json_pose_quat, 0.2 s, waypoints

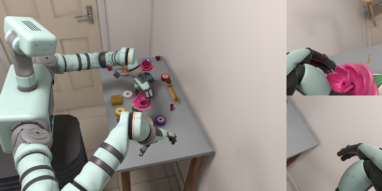R 479 -312 1108, 0 0 -100, 97 26 0, 81, tips 13 -20 98, 18 98 99, 3 98 100. L 505 18 1040, -2 5 -100, -64 77 5, 41, tips 13 -11 104, 18 -66 106, 4 -64 105. Base. Camera 322 -748 1754, 18 73 -67, 97 -23 1
{"right": {"position": [0.479, -0.312, 1.108], "rotation": [0.002, 0.610, 0.792, 0.000], "gripper": 0.081, "thumb": [0.013, -0.020, 0.098], "index": [0.018, 0.098, 0.099], "middle": [0.003, 0.098, 0.100]}, "left": {"position": [0.505, 0.018, 1.040], "rotation": [0.000, -0.337, 0.941, 0.029], "gripper": 0.041, "thumb": [0.013, -0.011, 0.104], "index": [0.018, -0.066, 0.106], "middle": [0.004, -0.064, 0.105]}, "base": [0.000, 0.000, 0.000]}

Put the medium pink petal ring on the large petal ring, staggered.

{"right": {"rotation": [0.003, 0.610, 0.792, 0.001], "gripper": 0.080, "thumb": [0.013, -0.020, 0.099], "index": [0.018, 0.099, 0.099], "middle": [0.004, 0.099, 0.100]}, "left": {"position": [0.506, 0.019, 1.039], "rotation": [-0.001, -0.409, 0.912, 0.029], "gripper": 0.038, "thumb": [0.013, -0.013, 0.104], "index": [0.017, -0.064, 0.105]}}
